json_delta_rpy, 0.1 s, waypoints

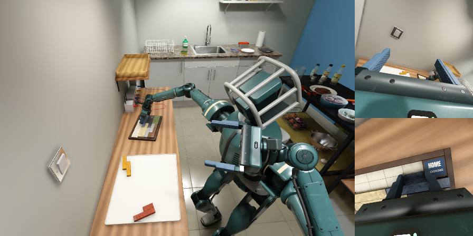R 373 -717 32, 32 -19 -93, -51 -86 0, 51. L 353 131 537, 75 -66 -7, -59 -71 39, 110. Base. Camera 589 404 880, -34 -72 -60, -91 42 1

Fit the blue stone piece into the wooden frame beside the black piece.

{"right": {"position": {"x": -0.2, "y": -0.1, "z": -0.2}, "rotation": {"roll": -0.3, "pitch": 0.1, "yaw": -0.6}, "grip": 0.52}, "left": {"position": {"x": 0.2, "y": 0.0, "z": -0.6}}, "base": {"forward": 0.3, "left": 0.3, "turn_left": 0.0}}
